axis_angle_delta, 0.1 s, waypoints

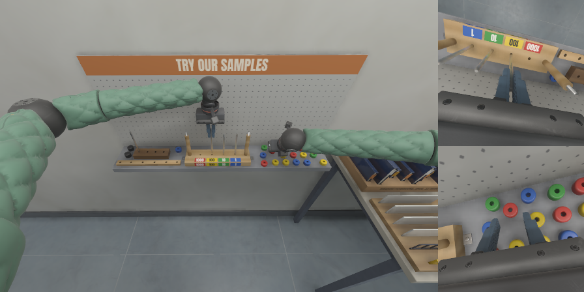R 747 -279 50, 57 0 -82, -1 -100 0, 42. L 737 27 157, 0 0 -100, 0 100 0, 7. Base. Head 0 44. Camera 147 -3 662, 72 -1 -70, -1 -100 0

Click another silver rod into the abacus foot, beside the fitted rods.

right position: 0.0 0.0 0.0; rotation: -0.17 0.19 0.97 0.3
left position: -0.1 0.0 -0.8; rotation: -0.72 -0.68 0.13 0.1; gripper: 0.0
base: 0.0 0.1 0.0
head: 0.1 0.0
